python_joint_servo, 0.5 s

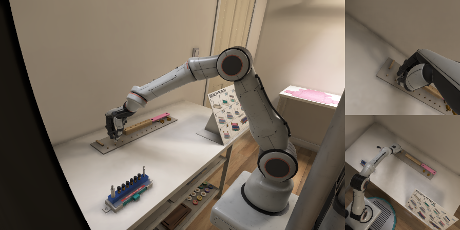R joints -15 28 95 -37 22 37, 761 171 867, 8 0 -100, 100 0 8, 2, tips 22 53 176, 33 78 178, 8 75 177, -14 59 80, -31 59 73. Torso joints 423. Base. Camera -19 693 1406, 57 -71 -41, -76 -65 7
arm.servo_j([-0.264, 0.483, 1.664, -0.654, 0.380, 0.640])
arm.gripper.move(0.002)
arm.move_thumb(0.022, 0.053, 0.176)
arm.move_index(0.033, 0.078, 0.178)
arm.move_middle(0.008, 0.075, 0.177)
arm.move_ring(-0.014, 0.059, 0.080)
arm.move_little(-0.031, 0.059, 0.073)
torso.move(0.423)
base.move(0.000, 0.000, 0.000)

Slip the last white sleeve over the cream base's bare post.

arm.servo_j([-0.360, 0.248, 1.913, -0.807, 0.424, 0.835])
arm.gripper.move(0.000)
arm.move_thumb(0.022, 0.063, 0.173)
arm.move_index(0.032, 0.072, 0.176)
arm.move_middle(0.008, 0.072, 0.176)
arm.move_ring(-0.014, 0.060, 0.080)
arm.move_little(-0.031, 0.060, 0.072)
